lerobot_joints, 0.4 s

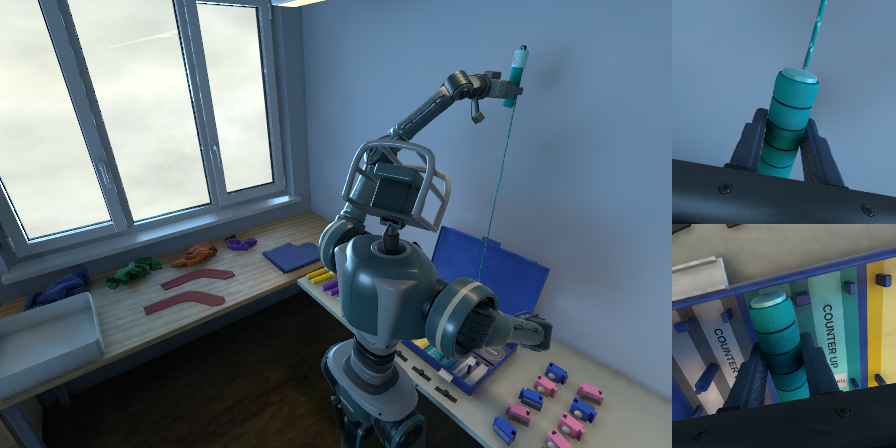R joints 62 13 -107 87 61 -68 84, 362 -6 47, 1 0 -100, -1 100 0, 30. L joints 143 9 -80 50 75 -65 37, 544 26 971, 96 -24 -10, 24 97 -1, 30. Torso joints 501. Base. Camera -538 -521 1064, 54 72 -44, 79 -61 -1
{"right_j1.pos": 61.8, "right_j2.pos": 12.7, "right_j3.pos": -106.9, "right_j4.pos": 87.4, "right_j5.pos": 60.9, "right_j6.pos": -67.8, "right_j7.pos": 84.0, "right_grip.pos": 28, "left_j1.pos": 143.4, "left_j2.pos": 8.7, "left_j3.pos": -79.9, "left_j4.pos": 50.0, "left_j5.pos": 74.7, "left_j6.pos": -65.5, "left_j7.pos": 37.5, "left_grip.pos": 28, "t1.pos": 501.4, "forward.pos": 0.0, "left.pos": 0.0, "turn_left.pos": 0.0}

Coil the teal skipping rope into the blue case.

{"right_j1.pos": 59.0, "right_j2.pos": 11.3, "right_j3.pos": -107.6, "right_j4.pos": 82.6, "right_j5.pos": 59.5, "right_j6.pos": -65.1, "right_j7.pos": 82.4, "right_grip.pos": 0, "left_j1.pos": 141.9, "left_j2.pos": 15.0, "left_j3.pos": -81.7, "left_j4.pos": 64.1, "left_j5.pos": 76.0, "left_j6.pos": -69.3, "left_j7.pos": 44.5, "left_grip.pos": 1, "t1.pos": 501.2, "forward.pos": 0.0, "left.pos": 0.2, "turn_left.pos": 0.0}
